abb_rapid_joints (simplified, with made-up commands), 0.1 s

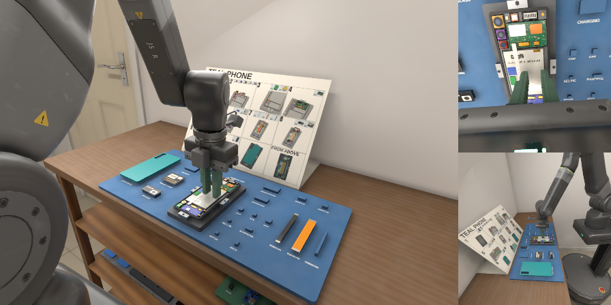R joints -16 44 106 0 30 21, 465 46 52, 0 0 -100, -10 -100 0, 18. Torso joints 487. Camera 44 -223 384, 80 43 -43, 48 -88 1
MoveAbsJ [-15.6,43.9,105.7,0.1,30.4,21.1], v10, fine, tool0;
g_MoveTo 18.0;
Set_torso [486.8];

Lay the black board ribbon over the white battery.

MoveAbsJ [-9.8,43.6,105.9,0.0,30.4,15.4], v300, fine, tool0;
